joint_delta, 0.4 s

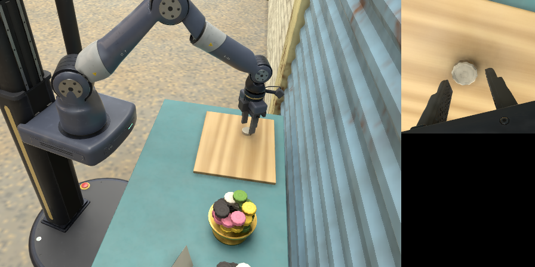R joints -27 55 66 0 59 -16, 556 250 53, 0 0 -100, 68 -74 0, 48. Torso joints 490. Base. Camera 699 -669 792, -25 71 -65, 93 37 5

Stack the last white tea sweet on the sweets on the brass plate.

R496502498502499503500 B500500500
